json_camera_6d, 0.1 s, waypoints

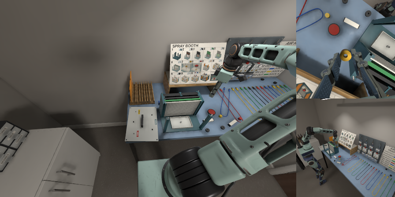R 427 -38 705, 0 66 75, -62 59 -52, 28. Base. Head -5 49. Camera 728, 0 -66 -75
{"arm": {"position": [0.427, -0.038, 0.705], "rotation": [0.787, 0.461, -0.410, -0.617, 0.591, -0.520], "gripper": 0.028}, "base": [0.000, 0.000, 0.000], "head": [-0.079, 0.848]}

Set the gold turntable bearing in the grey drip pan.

{"arm": {"position": [0.407, -0.040, 0.686], "rotation": [0.835, 0.417, -0.360, -0.551, 0.624, -0.554], "gripper": 0.000}, "base": [0.000, 0.001, 0.000], "head": [-0.076, 0.846]}
